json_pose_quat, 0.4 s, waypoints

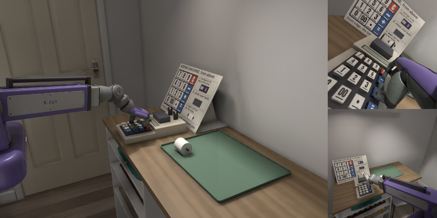R 621 218 46, 2 5 -100, 99 -10 2, 0, tips 18 33 104, 19 62 105, 7 33 70, -8 29 64, -17 31 57. Base. Camera 235 -856 558, 40 85 -34, 90 -44 -4
{"arm": {"position": [0.621, 0.218, 0.046], "rotation": [0.011, -0.742, -0.670, -0.024], "gripper": 0.000, "thumb": [0.018, 0.033, 0.104], "index": [0.019, 0.062, 0.105], "middle": [0.007, 0.033, 0.070], "ring": [-0.008, 0.029, 0.064], "little": [-0.017, 0.031, 0.057]}, "base": [0.000, 0.000, 0.000]}

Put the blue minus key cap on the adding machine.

{"arm": {"position": [0.620, 0.217, 0.053], "rotation": [0.011, -0.742, -0.670, -0.019], "gripper": 0.006, "thumb": [0.018, 0.028, 0.104], "index": [0.018, 0.068, 0.105], "middle": [0.007, 0.034, 0.077], "ring": [-0.008, 0.029, 0.068], "little": [-0.017, 0.031, 0.059]}}
